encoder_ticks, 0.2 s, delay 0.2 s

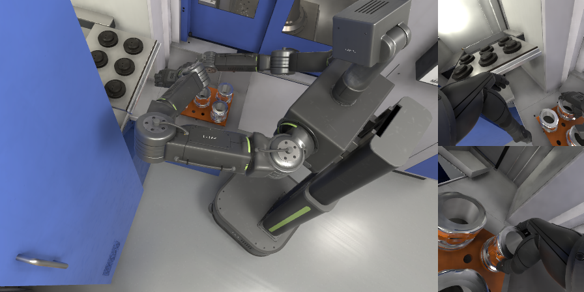R joints 43 6 -56 45 25 -38 22, 624 -48 672, 0 0 -100, 95 31 0, 62, tips 13 7 104, 18 86 105, 3 76 106, -11 77 102, -23 78 91. L joints 98 41 -116 117 -139 67 -53, 537 117 926, 15 -31 -94, -89 -45 0, 81, tips 12 15 101, 17 -94 101, 3 -95 103, -11 -94 99, -24 -92 82. Torso joints 710. Base. Camera 61 580 1872, 18 -37 -91, -75 -65 11
2537,2116,1414,2560,2336,1617,2303,62,13,7,104,18,86,105,3,76,106,-11,77,102,-23,78,91,3166,2516,734,3384,470,2808,1441,81,12,15,101,17,-94,101,3,-95,103,-11,-94,99,-24,-92,82,710,0,0,2048

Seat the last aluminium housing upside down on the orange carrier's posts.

2537,2115,1414,2557,2335,1619,2303,48,14,20,103,18,80,106,3,72,106,-11,77,102,-23,78,91,3166,2517,734,3384,470,2808,1441,81,12,15,101,17,-94,101,4,-95,102,-11,-94,99,-24,-92,82,710,0,0,2048
